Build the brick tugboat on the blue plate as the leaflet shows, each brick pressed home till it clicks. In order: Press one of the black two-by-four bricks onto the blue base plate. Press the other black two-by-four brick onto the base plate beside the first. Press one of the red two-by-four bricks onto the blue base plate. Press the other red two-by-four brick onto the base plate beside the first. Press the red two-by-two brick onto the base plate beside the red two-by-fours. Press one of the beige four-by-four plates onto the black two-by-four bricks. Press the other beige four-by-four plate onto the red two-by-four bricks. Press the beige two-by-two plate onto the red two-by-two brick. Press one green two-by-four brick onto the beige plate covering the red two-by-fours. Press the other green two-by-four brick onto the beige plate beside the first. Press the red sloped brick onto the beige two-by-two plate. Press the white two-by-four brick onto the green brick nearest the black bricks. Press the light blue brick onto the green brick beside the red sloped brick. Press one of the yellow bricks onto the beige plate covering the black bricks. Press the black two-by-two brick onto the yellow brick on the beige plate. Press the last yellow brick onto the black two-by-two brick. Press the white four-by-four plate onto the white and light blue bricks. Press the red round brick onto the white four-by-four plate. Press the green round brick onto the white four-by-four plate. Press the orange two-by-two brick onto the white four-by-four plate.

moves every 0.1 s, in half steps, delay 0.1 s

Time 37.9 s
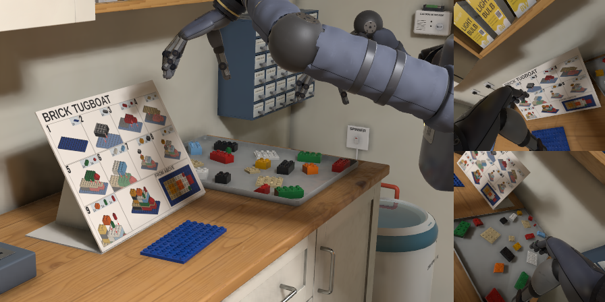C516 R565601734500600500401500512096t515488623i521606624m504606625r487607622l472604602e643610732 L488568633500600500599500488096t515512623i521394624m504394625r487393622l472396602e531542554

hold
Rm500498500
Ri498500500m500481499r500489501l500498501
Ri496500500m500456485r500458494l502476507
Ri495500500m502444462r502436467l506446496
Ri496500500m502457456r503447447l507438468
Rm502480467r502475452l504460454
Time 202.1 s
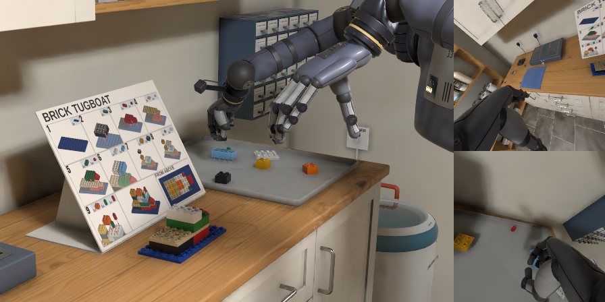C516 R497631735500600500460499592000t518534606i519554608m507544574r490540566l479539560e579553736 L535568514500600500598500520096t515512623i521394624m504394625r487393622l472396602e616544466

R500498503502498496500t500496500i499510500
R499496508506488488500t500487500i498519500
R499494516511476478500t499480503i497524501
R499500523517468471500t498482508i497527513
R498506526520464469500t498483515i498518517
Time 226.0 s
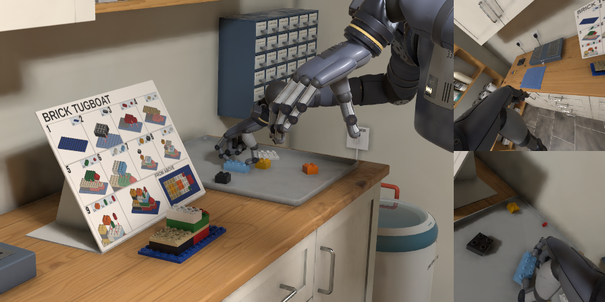C516 R511645730500600500410500543030t516516608i516578608m506544571r490540563l479539557e613591729 L535568514500600500598500520096t515512623i521394624m504394625r487393622l472396602e616544466

Rm500500497r500500497l501501497
Rm500500497
Rm500500497r500500497
Rm500500497r500500497l500500498
hold
R500494500m500500497r500501498l500500498
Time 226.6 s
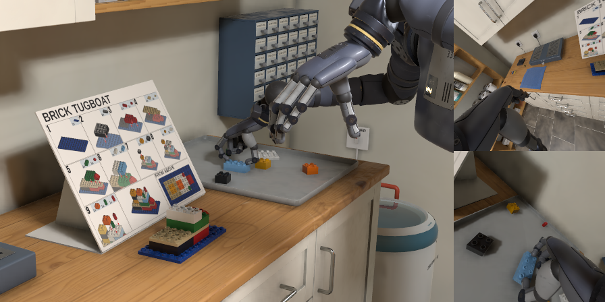C516 R511645730500600500410500543030t516516608i516578608m506544567r491540559l479540553e613591729 L535568514500600500598500520096t515512623i521394624m504394625r487393622l472396602e616544466

R499470496e500486507
R498444487e498478511
R496442456m500501498r499501499l500501499e489486508
R494456421e476496504
R490472402e463500504
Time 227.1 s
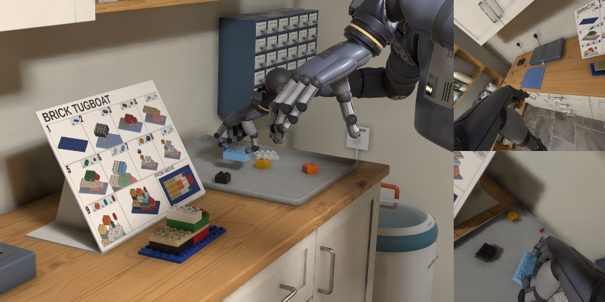C516 R510635723500600500410500543030t516516608i516578608m506544563r490541557l479540552e612588731 L535568514500600500598500520096t515512623i521394624m504394625r487393622l472396602e616544466

R486484397r500501499l500501499e451500503
R486490397
R486490397
R485490395
R484490397
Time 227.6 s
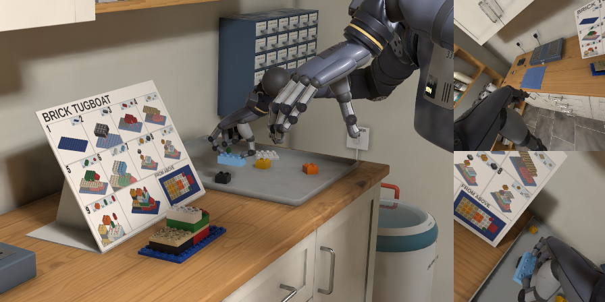C516 R507631695500600500410500543030t516516608i516578608m506545563r490542556l478542551e599589730 L535568514500600500598500520096t515512623i521394624m504394625r487393622l472396602e616544466

R481492396
R481490396
R478490396
R478490396
R476490397
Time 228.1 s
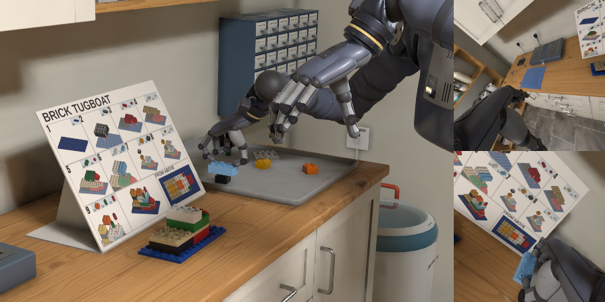C516 R501628667500600500410500543030t516516608i516578608m506545563r490542556l478542551e578602716 L535568514500600500598500520096t515512623i521394624m504394625r487393622l472396602e616544466

R476490397
R475490398
R474490401
R473490399500502500500
R472490400
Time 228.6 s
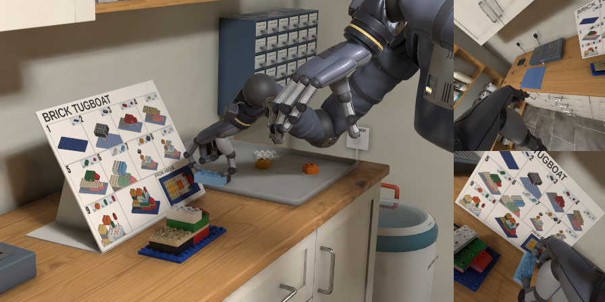C516 R494626639500600500410500543030t516516608i516578608m506545563r490542556l478542551e560610692 L535568514500600500598500520096t515512623i521394624m504394625r487393622l472396602e616544466

R470490401e452492414
R472494407e459486421
R477504426
R485512447
R492510474
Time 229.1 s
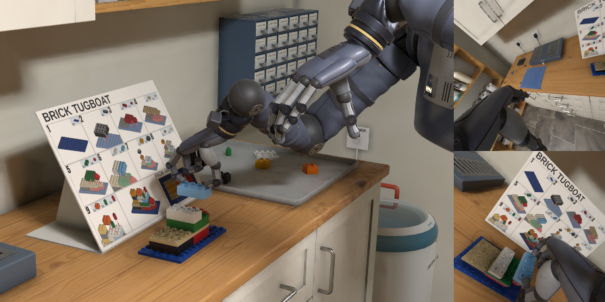C516 R487625616500600501410500544030t516516608i516578608m506545563r490542556l478542551e549609669 L535568514500600500598500520096t515512623i521394624m504394625r487393622l472396602e616544466

hold
hold
R501500502
hold
R502506499
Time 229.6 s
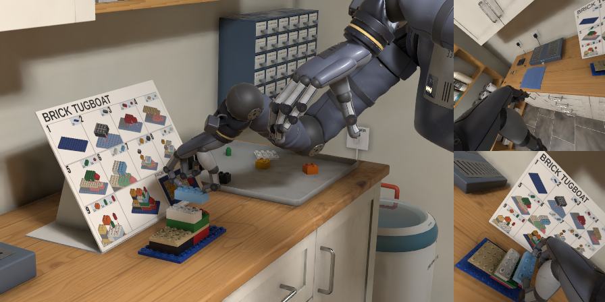C516 R486626614500600500410500544030t516516608i516578608m506545563r490542556l478542551e548609666 L535568514500600500598500520096t515512623i521394624m504394625r487393622l472396602e616544466

R502514499500498500500
R502526499
R499532498
R499526498
R500514500
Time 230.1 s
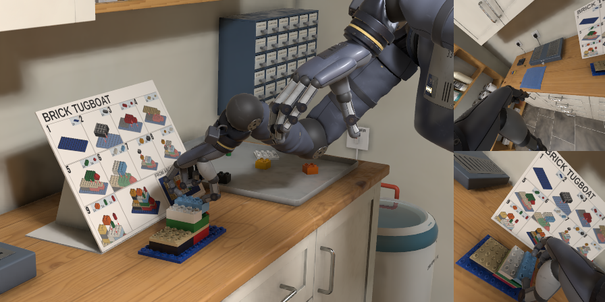C516 R486631613500600500410500543030t516516608i516578608m506545563r490542556l478542551e550610666 L535568514500600500598500520096t515512623i521394624m504394625r487393622l472396602e616544466

hold
R500502500
hold
hold
R500512500499500498500t500506499i500494499
R501524502498500497500t499500500i500499500
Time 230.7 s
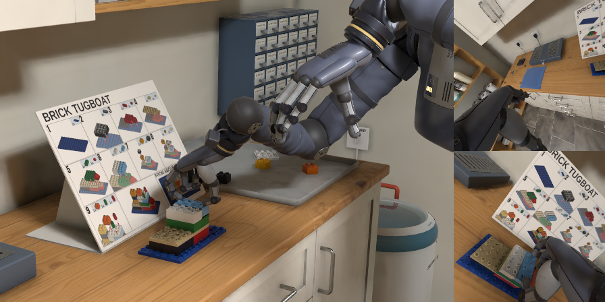C516 R486633613500600500410500543030t516516608i516578608m506545563r490542556l478542551e551611666 L535568514500600500598500520096t515512623i521394624m504394625r487393622l472396602e616544466

R502534503498500494500t500500501i500500501
R502542503500500493500
R502542503i500500502
R505546504
R503548505i500500503
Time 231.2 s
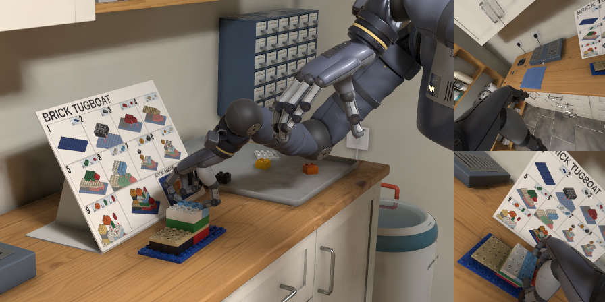C516 R487634613501600498410501543031t515516607i516579607m506545563r490542556l478542551e551612667 L536568514500600500598500520096t515512623i521394624m504394625r487393622l472396602e616544466

Rt500499503
Ri500499504
hold
R502550503t501498504i501499505
hold
R503548505i501499505
R504540502504500495500t500498504i500499505
R503532500505500497500i500500505
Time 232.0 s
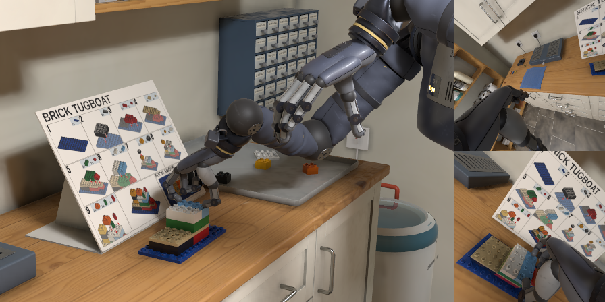C516 R486634613500600498410501544031t516515607i517578608m506545563r490542556l478542551e552612667 L536568514500600500598500520096t515512623i521394624m504394625r487393622l472396602e616544466

R503524500503498498500t500499504i499500505
R503514500503498498500
R502500499i500502504e494494502
R502488499i500502502
R500486500t500499500i499501500m500499511r500498510l501497509
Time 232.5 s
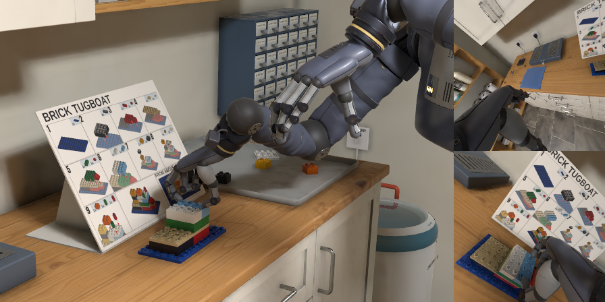C516 R486633613500600500410500544031t516515611i516577612m506545563r490542556l478542551e551611666 L535568514500600500598500520096t515512623i521394624m504394625r487393622l472396602e616544466

Rt500504498i500497497m500499509r500498508l501498507
Rt500507498i500493497m500500505r500500504l500499504
Rt499499499i499502500m500500504r500500503l500500503
R501498504t500498497i500502497
R506484523t500499497i500501497
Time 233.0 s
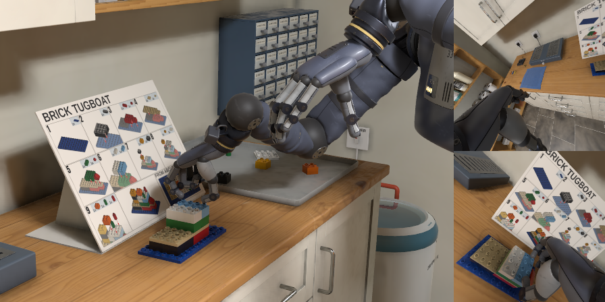C516 R487631613500600500410500543027t515518610i516576611m506543572r490540564l479539558e550610667 L535568514500600500598500520096t515512623i521394624m504394625r487393622l472396602e616544466

R515470546t501501497
R524478573t501503498i501497499
R532496595
R536506607500502500500t500505499i500495499m500500498r500500498l500500498
R536508607t500501500i500498500m500501500r499500500l500500499e551496601
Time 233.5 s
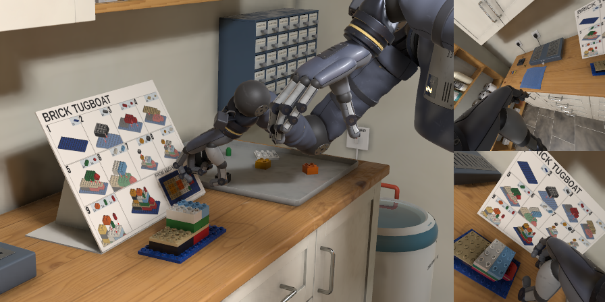C516 R491627628500600500410500543025t516519606i517574607m506543574r490540566l479539560e554611679 L535568514500600500598500520096t515512623i521394624m504394625r487393622l472396602e616544466

R535508605t500504500i500495499m500500498r500500498l500500499
R534506604t500499501i500502501m500500501r500500501l500500501
R534508604
R535508605500502500500
R537508606e577450592
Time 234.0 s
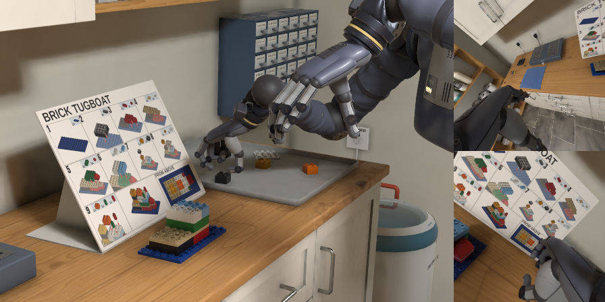C516 R502629659500600500410500544023t516521607i517573608m506543574r490540565l478539559e575606711 L535568514500600500598500520096t515512623i521394624m504394625r487393622l472396602e616544466

R536508604e579436591
R535506605
R535506605e584426568
R535506602e595460538
R535508602e601486515
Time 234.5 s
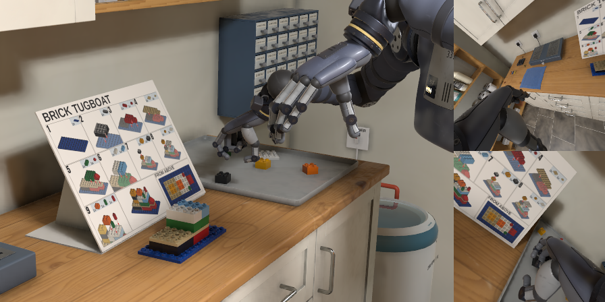C516 R511630688500600500410500545023t516520607i517574608m506543574r490540566l478539559e599589730 L535568514500600500598500520096t515512623i521394624m504394625r487393622l472396602e616544466

R536508607e598492504
R536508607503504500500e591492497
R537508608
R536506607
R535508605
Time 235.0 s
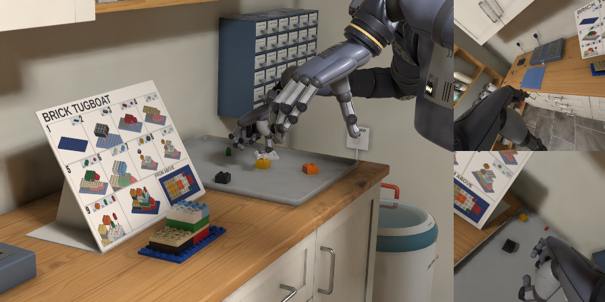C516 R521632717500600500411500546023t516520607i517574608m506543574r490540566l478539559e623587729 L535568514500600500598500520096t515512623i521394624m504394625r487393622l472396602e616544466

R533510599e549506483
R527516581500502500500e534520479
R517520556e520518483
R508514529
R503506508
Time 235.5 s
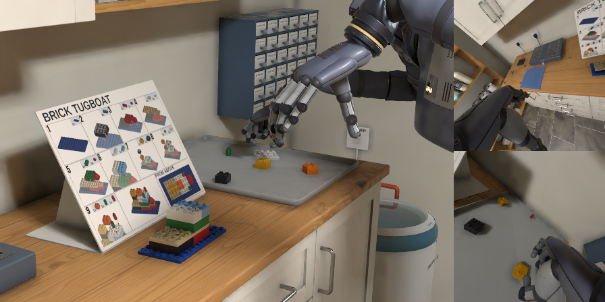C516 R528636737500600500411500546023t516520607i517574608m506543574r490540566l478539559e631590725 L535568514500600500598500520096t515512623i521394624m504394625r487393622l472396602e616544466

hold
hold
hold
hold
R499524498t501505500i500495500
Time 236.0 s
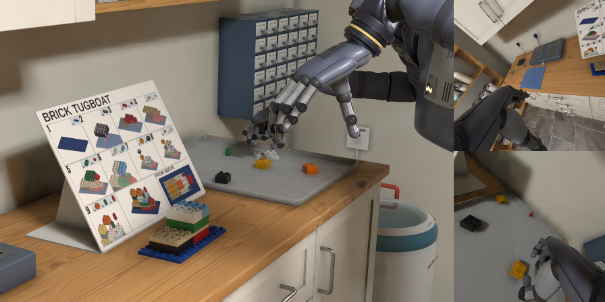C516 R529637738500600500412500547023t516520607i517574608m506543574r490540566l478539559e631590725 L535568514500600500598500520096t515512623i521394624m504394625r487393622l472396602e616544466

R500546497500502500500
R502544499i501495500
R502530499i500495500
R500514500t500501500i501495500
R500504500t500501500i500495500
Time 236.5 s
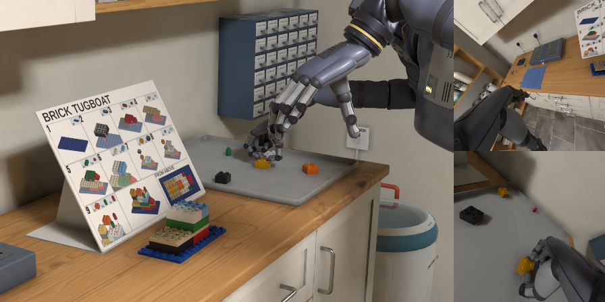C516 R529645738500600500412500547015t517526607i517567608m506543574r490540566l478539559e631593723 L535568514500600500598500520096t515512623i521394624m504394625r487393622l472396602e616544466

Rt500503500i501495500
Rt500504500i500495500
Ri501495500
Rt500504500i500495500
Rt500500499i500498499
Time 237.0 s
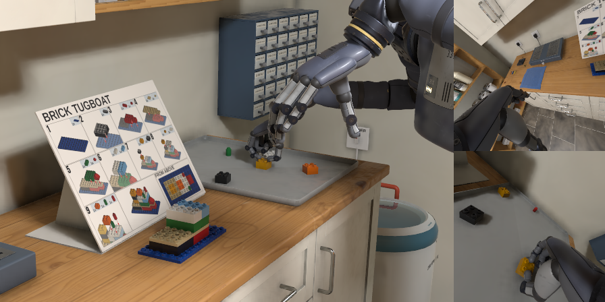C516 R528645738500600500412500547008t517529607i518561609m506543574r490540566l478539559e631593723 L535568514500600500598500520096t515512623i521394624m504394625r487393622l472396602e616544466

Rt501503498i501496497m500500499r500500499l501500499
Rt501506496i501493495m500500497r500500497l501500497
Rt501508497i502492496
R500494500t500508496i502490495m500500497r500500497
R499468496m500500497r500500497l501500497
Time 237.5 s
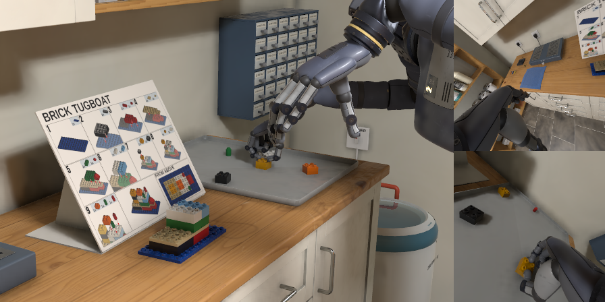C516 R528645738500600500412500547008t518530607i518561608m506543571r490540563l479539557e631593723 L535568514500600500598500520096t515512623i521394624m504394625r487393622l472396602e616544466

R494440485m500500497
R483442451
R470458419i502490495m500500497r500501497l500500498e464496515
R463474402
R462484397
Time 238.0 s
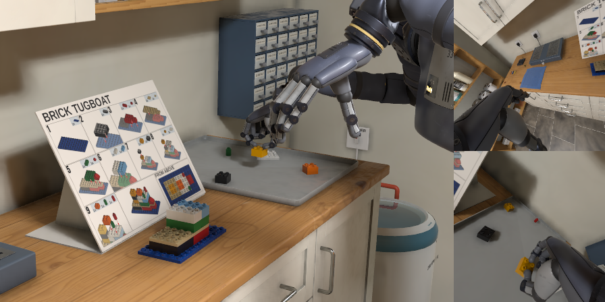C516 R523633722500600500412500547008t518530607i518561609m506544567r490540559l479539553e624592726 L535568514500600500598500520096t515512623i521394624m504394625r487393622l472396602e616544466

R461488396500498500500m500500497r500501498l500501499
R461490396
R462490397
R462490397m500501498r499501499l500501499
R464490396
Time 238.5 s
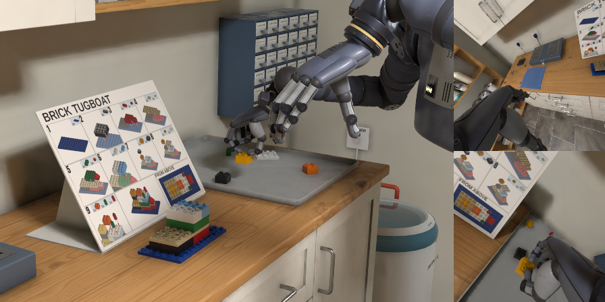C516 R512630694500600501412499547008t518530607i518561609m506544564r490541557l479540552e601595727 L535568514500600500598500520096t515512623i521394624m504394625r487393622l472396602e616544466

R464490396
R463490394
R462490394497498500500
R462488394
R462488394
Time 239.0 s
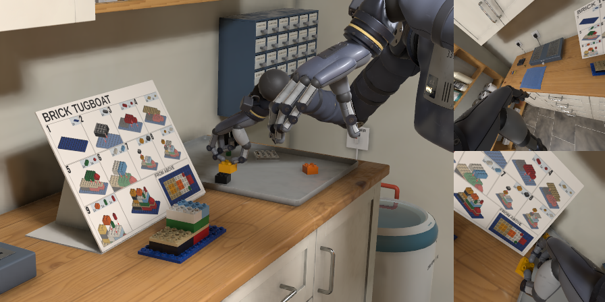C516 R503628669500600500412500547008t518530607i518561609m506545562r490542557l478541551e581604715 L535568514500600500598500520096t515512623i521394624m504394625r487393622l472396602e616544466

R461488396500498500500
R461488396
R464490396e432508411
R464490396e438500412
R464492396
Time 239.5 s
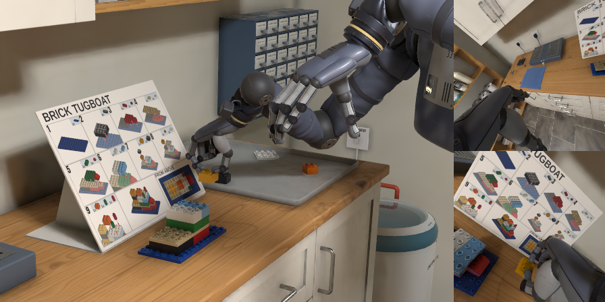C516 R493625640500600500411500546008t518530607i518561609m506545562r490542557l478541551e560611690 L535568514500600500598500520096t515512623i521394624m504394625r487393622l472396602e616544466

R464494396498498501500
R464496396
R462498397
R463500399
R465502402
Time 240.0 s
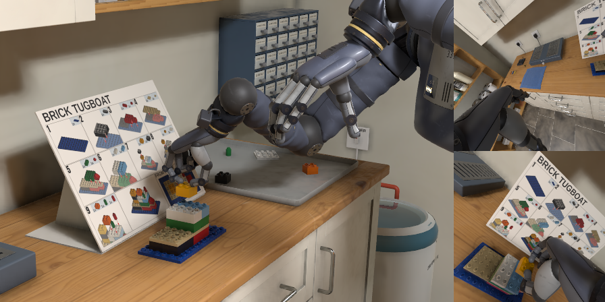C516 R482623612500600500411500545008t518530607i518561609m506545562r490542557l478541551e547608664 L535568514500600500598500520096t515512623i521394624m504394625r487393622l472396602e616544466

R473508419e480476433
R480516443
R489512474
R498504494
hold
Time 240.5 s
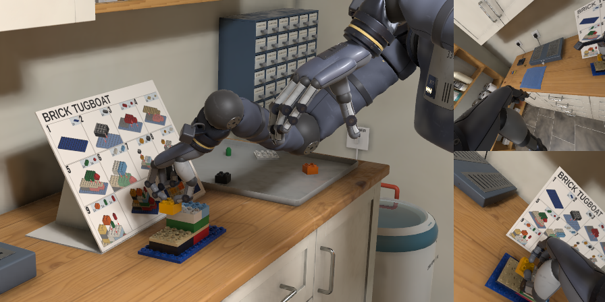C516 R477626596500600500411500545008t518530607i518561609m506545562r490542557l478541551e543603648 L535568514500600500598500520096t515512623i521394624m504394625r487393622l472396602e616544466

hold
hold
hold
R501520502500496500500
R504542502500492500500
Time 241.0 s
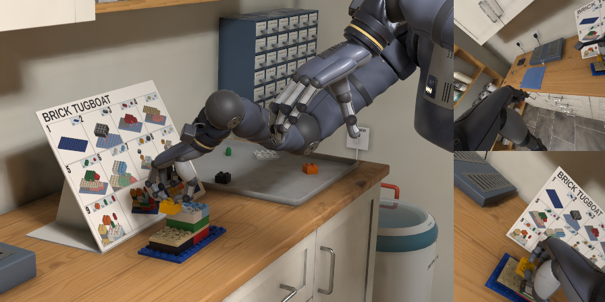C516 R477626596500600500411500545008t518530607i518561609m506545562r490542557l478541551e543603648 L535568514500600500598500520096t515512623i521394624m504394625r487393622l472396602e616544466

R504550502
R500546500500498500500
R500532500
R502518499
hold
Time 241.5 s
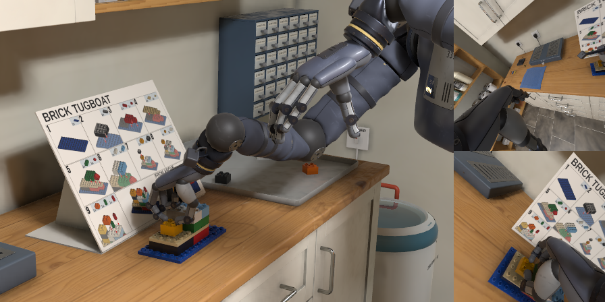C516 R477637596500600500409500542008t518530607i518561609m506545562r490542557l478541551e546607650 L535568514500600500598500520096t515512623i521394624m504394625r487393622l472396602e616544466

R500502500
hold
hold
R501512502t499505497i501492496r500501499l500501500
R501524502t500502499i501497499
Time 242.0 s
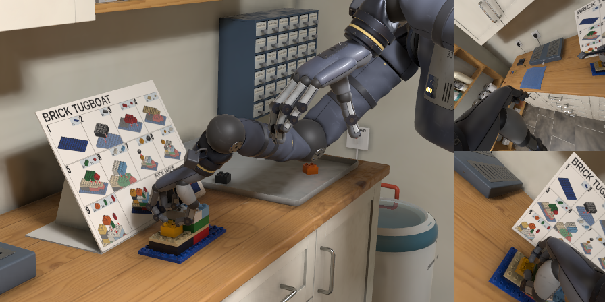C516 R477638596500600500409500542008t518530607i518561609m506545562r490542557l478541551e546607650 L535568514500600500598500520096t515512623i521394624m504394625r487393622l472396602e616544466

R501530502t500499500i500501500r500499500l500499500
R502530503r500499500l500499500
R501532502
R500532503
Rt500501500i500499500m500499511r500499510l501498508
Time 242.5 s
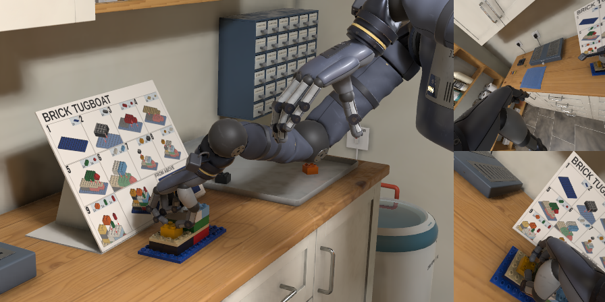C516 R477639596498600500409498542009t518530605i518562607m506545562r490541556l478541551e547608650 L536568514500600500598500520096t515512623i521394624m504394625r487393622l472396602e616544466

Rt500504500i500497500m500499509r500499508l501499507
Rt500506499i501494499m500500504r500501504l501500503
Rt500506498i501492498m500500497r500502500l501501498
Rt501504499i501494499m500500498r500501500l501500498
R496524505t500502500i500498500m500500501r500499501l500499501
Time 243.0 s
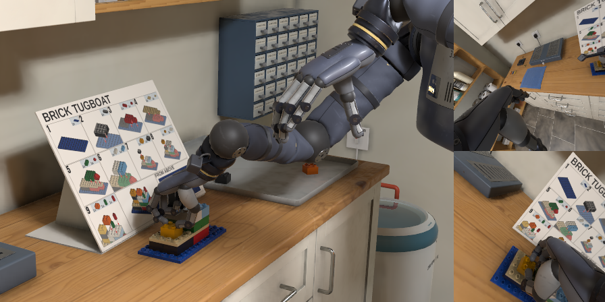C516 R478639596497600501409497542007t518532605i518564606m507544568r490539559l479540555e547608650 L536568514500600500598500520096t515512623i521394624m504394625r487393622l472396602e616544466

R498518504t500499500i500501500m500500503
R498512504t500498500i500503500
R495506503t500496501i500504500r500500501l500500501
R495494503
R497482502i499503501
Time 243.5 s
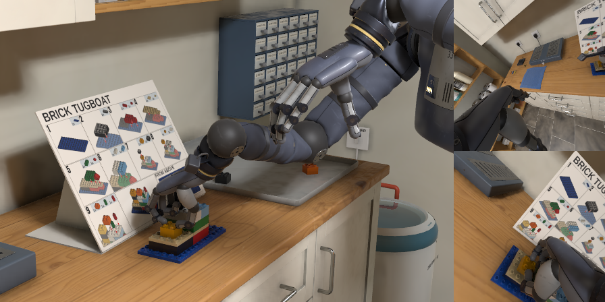C516 R477639596500600501409499542012t518529605i518567606m506543571r490538560l478539557e547608650 L535568514500600500598500520096t515512623i521394624m504394625r487393622l472396602e616544466

R498482501t499498500i499500501
Ri499500501m500500502r500501503l501500501
Rt500498500i500500501m500500503l501500502
hold
R501494502t500495501i500504500r500500502
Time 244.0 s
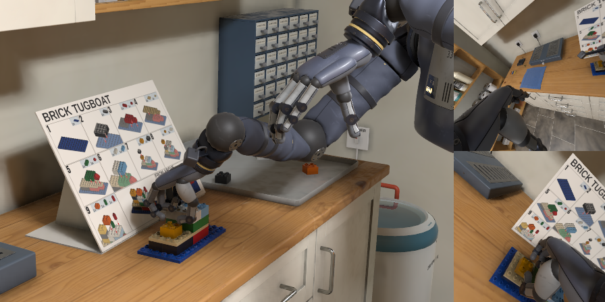C516 R477637596500600500409500542015t517526606i517568607m506543573r490539563l478539559e546607650 L535568514500600500598500520096t515512623i521394624m504394625r487393622l472396602e616544466

R503468508500496500500t499494501i499505500r500500502e490490514
R505444521500490500500i499505500
R515452556500476500500r500501501
R526474586500462500500m500500501r500501501
R536492604500456500500
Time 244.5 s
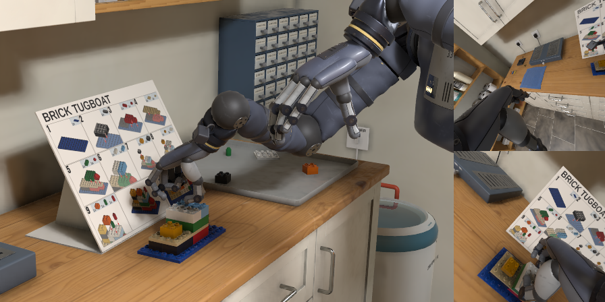C516 R480627604500600500404500530023t516520607i516573607m506543574r490539565l479539559e545606657 L535569513500600500598500520096t515512623i521394624m504394625r487393622l472396602e616544466

R540498606499454498500r500501501
R545502603499454498500e551492642
R547502599500454500500
R549506598500454500500
R547508599500454500500
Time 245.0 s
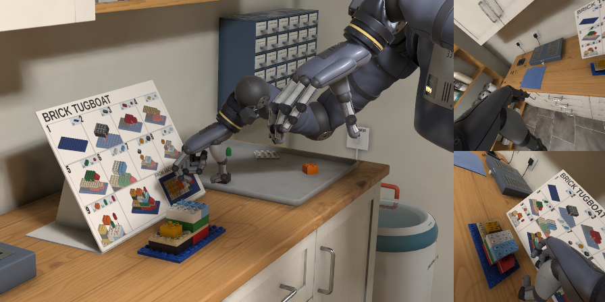C516 R491627632499600500401499486023t516520607i516573607m506543575r490540566l479539559e558607695 L535568514500600500598500520096t515512623i521394624m504394625r487393622l472396602e616544466

R544510601499454498500
R542510602500454497500
R538510603500454500500
R534510604500454500500
R525510602499454498500
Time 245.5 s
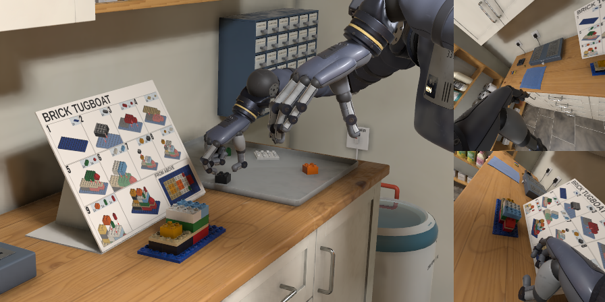C516 R504630662500600500419500442023t516520607i516573607m506543575r490540566l479539559e582578732 L535568514500600500598500520096t515512623i521394624m504394625r487393622l472396602e616544466

R516508599499456498500
R505508597500460500500
R496508596500460500500
R487508597500460500500
R480508600500460500500
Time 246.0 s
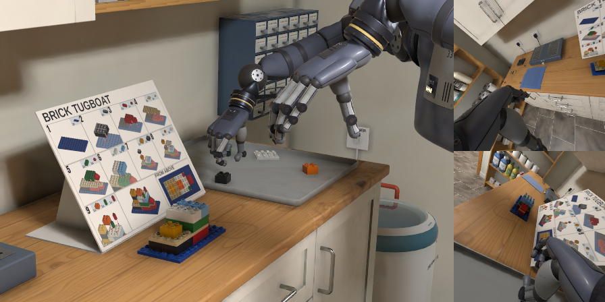C516 R505633689500600501447501415023t516520607i516573607m506543575r490540566l479539559e584557737 L535568514500600500598500520096t515512623i521394624m504394625r487393622l472396602e616544466

R479514588500464500500
R483522566499470498500
R488520538500480500500
R494510512
R500502500
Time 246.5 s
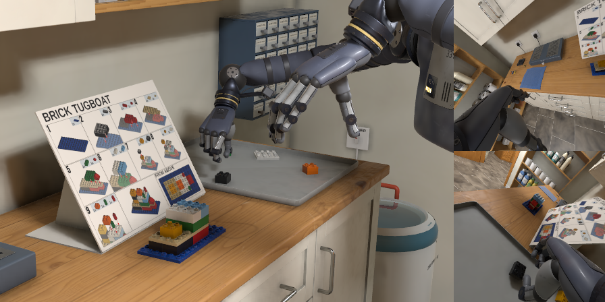C516 R501636705500600499466499406023t516520607i516573607m506543575r490540566l479539559e582572734 L535568514500600500598500520096t515512623i521394624m504394625r487393622l472396602e616544466

hold
hold
R501526502t501505500i501495500
R501550502502502499500
R502546499
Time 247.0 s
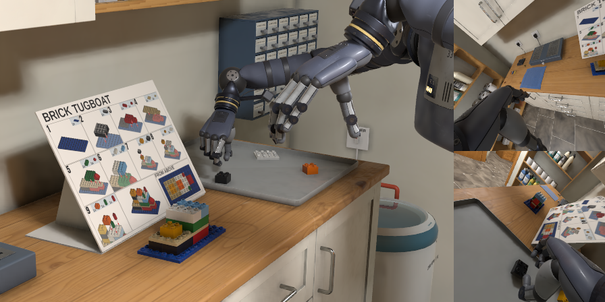C516 R501640705500600500466500406020t517522607i517571607m506543575r490540566l479539559e582573734 L535568514500600500598500520096t515512623i521394624m504394625r487393622l472396602e616544466

R500528500500500500500t500503500i500495501
R502514499
Ri500495500
Rt501502500i501495500
R500500500t501503500i501495500
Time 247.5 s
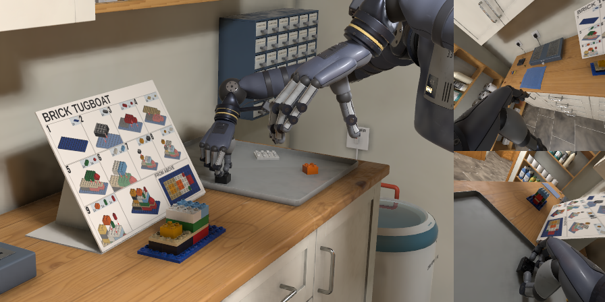C516 R501646704500600500466500406013t517527607i518564608m506543575r490540566l479539559e582578732 L535568514500600500598500520096t515512623i521394624m504394625r487393622l472396602e616544466

Rt501504500i501495500
Rt500504500i500495500
Rt500501499i500498499
Rt500504497i501496497m500500497r500500498l500500499
Rr500500497l501500497
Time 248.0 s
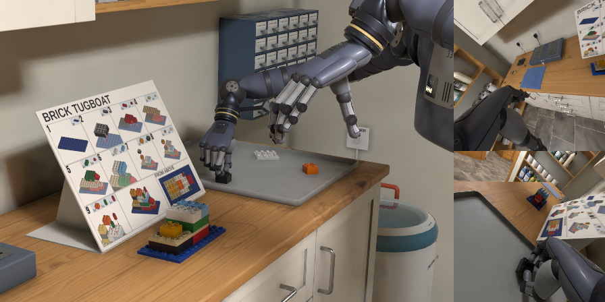C516 R501645704500600500466500406008t518529607i518561608m507543574r490540566l479539559e582578732 L535568514500600500598500520096t515512623i521394624m504394625r487393622l472396602e616544466

Rt500502498i501497498m500500497
R500494500m500500497r500500497
R502466496500502500500m500500497r500500497l500500498
R504440485500506500500m500500497l500500498
R515438455500520500500m500500497r500500497l500501498e517418527
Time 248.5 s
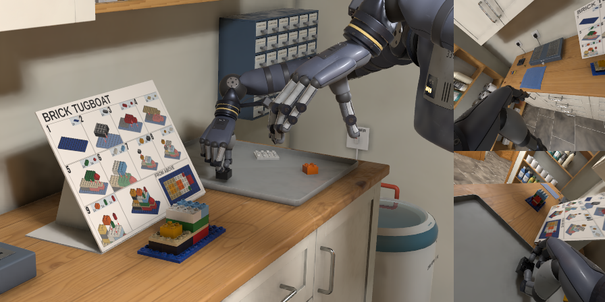C516 R501641704500600500465500406008t518530606i518562608m507544569r490540561l479539556e582576733 L535568514500600500598500520096t515512623i521394624m504394625r487393622l472396602e616544466

R525454421500532500500e514392527
R525472404500538500500i500495498m500500497r499501498l500501499
R518484400500538500500t500503499l500501498
R507488402497538500500i501494497m500501497r500501498
R498488406497540500500t500504498i501493497r500501498l500501498
